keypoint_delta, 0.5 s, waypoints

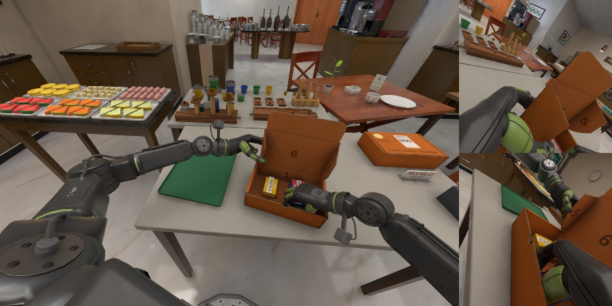R 214 518 301, -19 96 19, -69 -27 67, 21, tips 16 31 123, 24 67 125, 7 67 126, -10 40 66, -21 39 60. L 126 395 436, 87 31 -40, -42 1 -91, 57, tips 20 -7 124, 25 -79 125, 7 -79 126, -9 -41 58, -21 -40 52. Base. Head 25 42. Camera 1339, 0 67 74, 100 0 0

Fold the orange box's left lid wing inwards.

R499508500516506484487495513t498478502i501500500m500500500l500500500 L443514526514501533481502461t495474497i498515498m499515497r499498498l500500500 B500500501 E499500
